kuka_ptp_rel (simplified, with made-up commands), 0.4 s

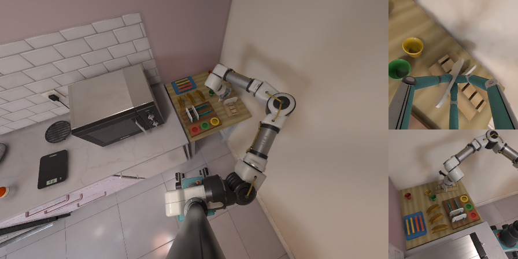R joints 122 39 -124 84 -102 85 12, 675 -353 1001, 28 -51 -81, -87 -49 1, 1, tips 0 -8 199, 2 5 199, -5 4 198. Torso joints 314. Base. Camera 91 -17 1814, 38 -6 -92, -16 -99 0

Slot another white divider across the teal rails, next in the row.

PTP_REL {A1 2.72, A2 3.87, A3 1.70, A4 11.24, A5 -2.41, A6 -4.50, A7 -7.65}
GRIP(33.3)
